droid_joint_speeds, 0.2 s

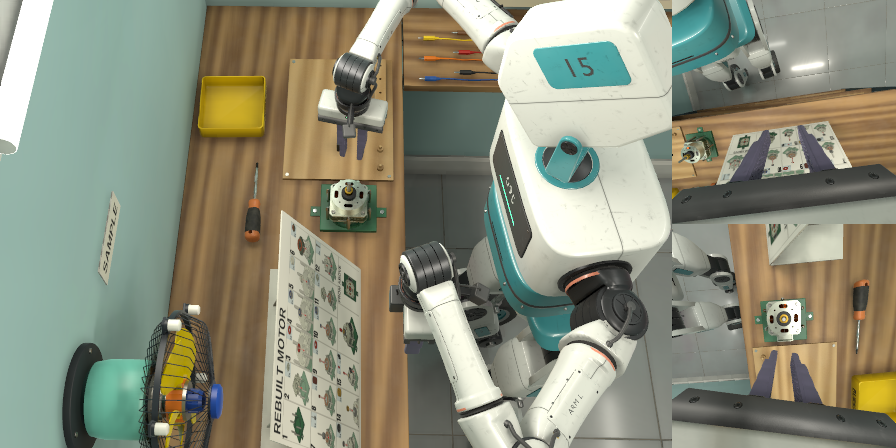R joints 94 68 -93 124 -88 90 -12, 368 -283 138, 0 0 -100, 93 -38 0, 25. L joints 109 48 -80 121 -66 103 -112, 339 177 283, 0 0 -100, 16 99 0, 51. Torso joints 372. Base. Camera 526 628 1578, -6 -46 -89, -99 14 -1

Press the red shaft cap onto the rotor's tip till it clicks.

[-0.16, 0.71, -0.03, 0.03, -0.17, -0.12, 0.01, 0.81, 0.00, 0.00, 0.00, 0.00, 0.00, 0.00, 0.00, 0.60, 0.000, 0.000, 0.000, 0.00]
